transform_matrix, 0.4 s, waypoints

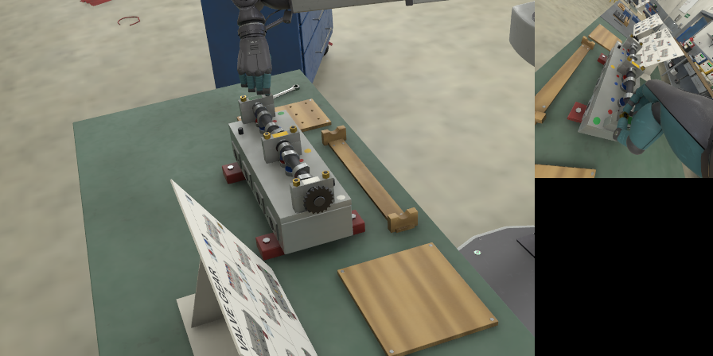R 706 -199 145, -1 -1 -100, 28 96 -1, 0, tips 18 35 103, 19 59 104, 6 35 85, -8 31 76, -18 31 69. Base. Camera 1052 1185 850, -19 -81 -55, -95 30 -12
matrix: -0.960 0.279 -0.010 0.706 0.279 0.960 -0.007 -0.199 0.008 -0.010 -1.000 0.145; gripper: 0.000; thumb: 0.018 0.035 0.103; index: 0.019 0.059 0.104; middle: 0.006 0.035 0.085; ring: -0.008 0.031 0.076; little: -0.018 0.031 0.069
base: 0.000 0.000 0.000

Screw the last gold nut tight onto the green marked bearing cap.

matrix: -0.378 0.926 -0.009 0.703 0.926 0.377 -0.010 -0.201 -0.006 -0.012 -1.000 0.145; thumb: 0.018 0.041 0.100; index: 0.020 0.052 0.100; middle: 0.006 0.033 0.078; ring: -0.008 0.029 0.071; little: -0.016 0.030 0.062
